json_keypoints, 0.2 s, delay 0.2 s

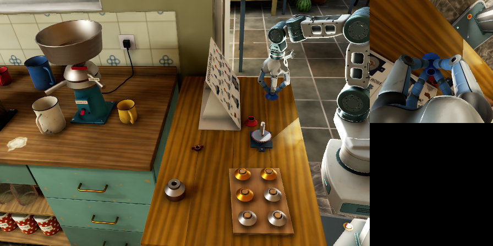R 376 -306 974, 0 -1 -100, 0 100 -1, 20, tips 0 -20 156, 19 0 156, 0 19 156, -20 0 156. Base. Camera 441 922 1769, 21 -75 -63, -97 -22 -7
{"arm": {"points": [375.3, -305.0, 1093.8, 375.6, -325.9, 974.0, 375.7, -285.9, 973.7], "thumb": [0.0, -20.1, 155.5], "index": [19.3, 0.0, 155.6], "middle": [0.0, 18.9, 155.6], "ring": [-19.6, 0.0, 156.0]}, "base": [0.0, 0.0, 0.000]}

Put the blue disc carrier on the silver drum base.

{"arm": {"points": [389.8, -210.1, 1116.2, 389.8, -222.8, 996.2, 389.8, -197.4, 996.2], "thumb": [0.0, -12.6, 151.9], "index": [6.3, 0.0, 149.3], "middle": [0.0, 6.0, 149.2], "ring": [-5.8, 0.0, 149.3]}, "base": [0.1, 0.0, 0.000]}
